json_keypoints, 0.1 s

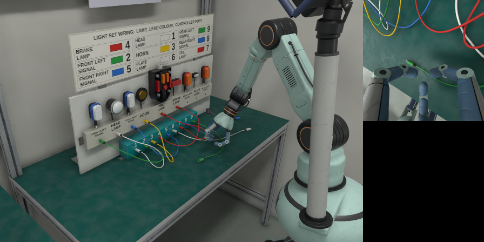R 426 -63 64, 26 45 -86, -29 -81 -51, 26, tips 0 -21 133, 18 11 132, -18 11 132. Base. Camera -205 989 774, 54 -71 -44, -79 -62 2
{"arm": {"points": [395.1, -116.5, 167.3, 432.3, -44.4, 76.0, 419.3, -81.4, 52.9], "thumb": [0.0, -20.9, 133.0], "index": [17.5, 10.5, 132.4], "middle": [-18.0, 10.6, 132.3]}, "base": [0.0, 0.0, 0.000]}

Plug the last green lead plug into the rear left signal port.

{"arm": {"points": [391.0, -98.8, 152.7, 412.7, -21.2, 60.9, 404.6, -59.7, 37.7], "thumb": [0.0, -20.8, 133.2], "index": [18.1, 10.3, 132.4], "middle": [-18.7, 11.0, 132.3]}, "base": [-0.1, 0.0, 0.000]}
